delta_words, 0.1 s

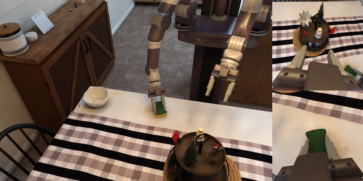R 69 942 920, 14 76 -63, -98 0 -22, 44. L 286 662 702, -39 72 -57, -82 1 57, 64. Camera 1729, -4 65 75, 100 7 0

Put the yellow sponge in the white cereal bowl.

R left 31 down 2 away 9 tipaway 0 close 3 L left 1 tipaway 0
